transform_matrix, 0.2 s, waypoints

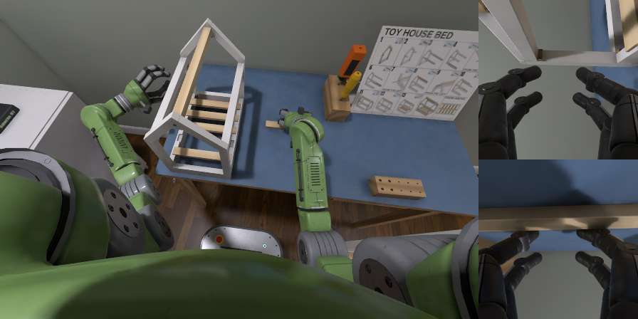R 610 -142 29, 77 -1 -64, 1 100 -1, 44, tips 18 -30 147, 18 30 146, -18 30 147, -18 -30 146. L 615 340 151, 76 -65 0, 0 0 -100, 40, tips 18 28 146, 18 -28 146, -18 -28 147, -18 28 147. Base. Camera 94 9 642, 43 6 -90, 13 -99 0
right matrix: -0.641 0.007 0.768 0.610 0.001 1.000 -0.009 -0.142 -0.768 -0.005 -0.641 0.029; gripper: 0.044; thumb: 0.018 -0.030 0.147; index: 0.018 0.030 0.146; middle: -0.018 0.030 0.147; ring: -0.018 -0.030 0.146
left matrix: -0.645 -0.003 0.764 0.615 -0.764 0.001 -0.645 0.340 0.002 -1.000 -0.003 0.151; gripper: 0.040; thumb: 0.018 0.028 0.146; index: 0.018 -0.028 0.146; middle: -0.018 -0.028 0.147; ring: -0.018 0.028 0.147
base: 0.000 0.000 0.000

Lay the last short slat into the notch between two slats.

right matrix: -0.642 0.007 0.767 0.606 0.001 1.000 -0.009 -0.143 -0.767 -0.005 -0.642 0.034
left matrix: -0.645 -0.005 0.764 0.615 -0.764 0.001 -0.645 0.340 0.002 -1.000 -0.004 0.150; thumb: 0.018 0.029 0.146; middle: -0.018 -0.029 0.146
